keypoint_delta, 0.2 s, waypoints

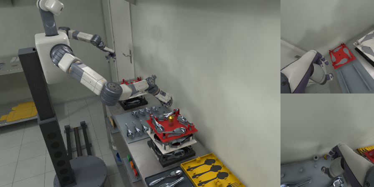R 140 716 1190, 10 95 29, 96 -1 -29, 18, tips 15 23 124, 15 70 125, 6 43 74, -10 40 66, -22 39 60. L -285 558 1712, 0 100 0, -90 0 -44, 19, tips 15 -23 124, 15 -71 125, 6 -44 74, -10 -40 66, -22 -39 59. Base. Camera 847, -3 46 89, 100 5 0

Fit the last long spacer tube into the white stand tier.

R508512456545492517536492483t500500500i500499500m500500499r500500500l500500499 L501500500503501502495501498t500500500i500500500m500501500r500500500l500500500 B500500500
